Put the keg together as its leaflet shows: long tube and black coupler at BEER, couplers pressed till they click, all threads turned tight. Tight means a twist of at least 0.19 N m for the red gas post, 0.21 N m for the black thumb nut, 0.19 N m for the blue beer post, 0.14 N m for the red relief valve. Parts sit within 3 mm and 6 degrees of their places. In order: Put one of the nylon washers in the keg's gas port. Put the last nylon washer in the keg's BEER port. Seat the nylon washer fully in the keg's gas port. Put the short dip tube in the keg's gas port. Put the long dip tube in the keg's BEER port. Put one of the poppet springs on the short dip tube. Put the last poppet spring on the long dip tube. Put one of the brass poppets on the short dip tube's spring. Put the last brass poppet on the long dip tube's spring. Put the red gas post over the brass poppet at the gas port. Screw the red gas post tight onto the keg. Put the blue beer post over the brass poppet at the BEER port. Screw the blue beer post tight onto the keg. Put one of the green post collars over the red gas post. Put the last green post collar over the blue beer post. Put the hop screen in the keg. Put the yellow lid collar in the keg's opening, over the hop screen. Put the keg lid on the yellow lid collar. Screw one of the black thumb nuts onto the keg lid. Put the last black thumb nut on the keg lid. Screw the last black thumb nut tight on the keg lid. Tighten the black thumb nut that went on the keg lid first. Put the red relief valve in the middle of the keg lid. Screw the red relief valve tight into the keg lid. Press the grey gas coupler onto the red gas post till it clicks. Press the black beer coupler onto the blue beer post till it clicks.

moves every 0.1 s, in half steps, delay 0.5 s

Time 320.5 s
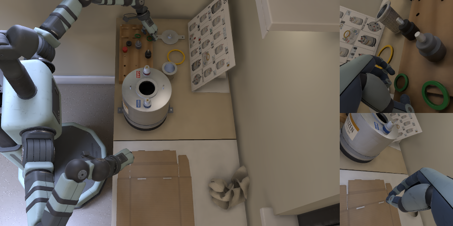C566 R482804333500600500574500567000t513537604i514546605m505537557r492535550e429775267 L503865517501600500424500565029t513489591i513433591m505463562r492466555e430784504

L499494496508528488500
L499492496508528490500
L500494498506526491500
L500494498505520493500
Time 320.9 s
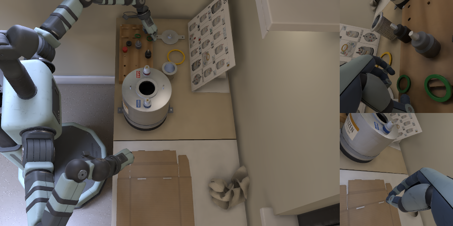C566 R482804333500600500574501567000t513537604i514546605m505537557r492535550e429775267 L504864517508600504437502578029t513489591i513433591m505463562r492466555e431784504

L498496498503512495500
hold
hold
hold
